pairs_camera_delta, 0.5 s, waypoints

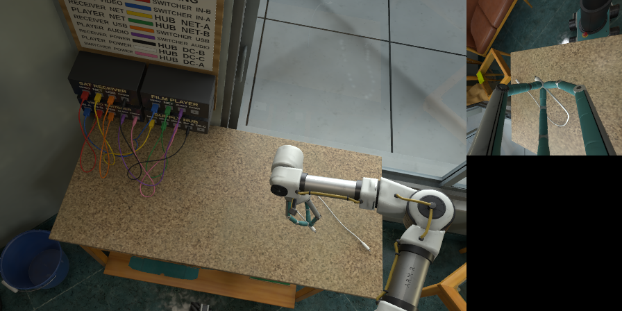R 242 216 1283, 31 68 66, -68 -33 66, 5, tips 0 -13 199, 7 1 198, -7 1 199. Base. Camera 1419, 8 -44 -89

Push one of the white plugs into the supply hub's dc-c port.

position x=-41 y=-18 z=-42 rotation rx=+10.1 ry=-10.2 rz=-18.3 grip=-1 thumb thumb_x=+0 thumb_y=+0 thumb_z=+1 index index_x=-13 index_y=-1 index_z=-4 middle middle_x=+12 middle_y=-2 middle_z=-4 | base forward=+0 left=+0 turn_left=+0.0
